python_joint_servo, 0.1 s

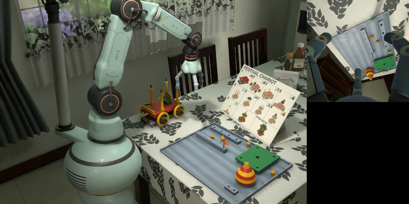R joints 26 11 110 4 53 45, 381 -187 280, 0 1 -100, 28 -96 -1, 116, tips 0 -66 147, 57 33 147, -57 33 147. Torso joints 286. Base. Camera -853 -871 961, 71 53 -47, 57 -82 -6
arm.servo_j([0.462, 0.187, 1.917, 0.075, 0.930, 0.779])
arm.gripper.move(0.116)
arm.move_thumb(0.000, -0.066, 0.147)
arm.move_index(0.057, 0.033, 0.147)
arm.move_middle(-0.057, 0.033, 0.147)
torso.move(0.286)
base.move(0.000, 0.000, 0.000)

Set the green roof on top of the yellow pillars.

arm.servo_j([0.530, 0.222, 1.892, 0.074, 0.925, 0.624])
arm.gripper.move(0.117)
arm.move_index(0.058, 0.033, 0.147)
arm.move_middle(-0.058, 0.033, 0.147)
